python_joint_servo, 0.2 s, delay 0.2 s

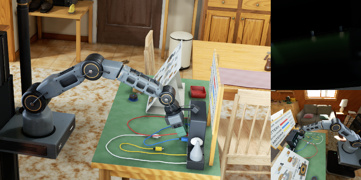R joints -2 49 64 1 42 -2, 722 29 57, 42 3 -91, 6 -100 0, 26. Torso joints 378. Base. Camera 775 -1732 1056, -14 90 -42, 98 18 5
arm.servo_j([-0.040, 0.849, 1.122, 0.015, 0.733, -0.032])
arm.gripper.move(0.026)
torso.move(0.378)
base.move(0.000, 0.000, 0.000)

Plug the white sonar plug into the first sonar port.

arm.servo_j([-0.043, 0.802, 1.181, 0.010, 0.720, -0.022])
